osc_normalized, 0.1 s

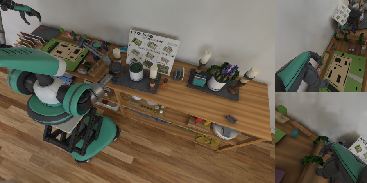R 562 12 929, 0 -4 -100, 99 -17 0, 44, tips 15 17 125, 24 76 125, 6 76 125, -10 40 66, -21 39 60. L 478 429 1178, 1 0 -100, -82 58 -1, 64, tips 14 -7 125, 24 -86 126, 7 -86 125, -10 -40 66, -21 -39 60. Base. Camera -138 -660 1815, 45 20 -87, 37 -93 -2

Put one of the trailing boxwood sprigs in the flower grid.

[-0.001, 0.002, -0.003, 0.000, 0.000, 0.000, 0.07, 0.000, 0.000, 0.000, 0.000, 0.000, 0.000, 0.000, 0.000, 0.000, 0.000, 0.000, 0.000, 0.000, 0.000, 0.000, 0.000, 0.000, 0.000, 0.000, 0.000, 0.000, -0.34, 0.000, 0.000, 0.000, 0.000, 0.000, 0.000, 0.000, 0.000, 0.000, 0.000, 0.000, 0.000, 0.000, 0.000, 0.000, 0.000, 0.000, 0.000]
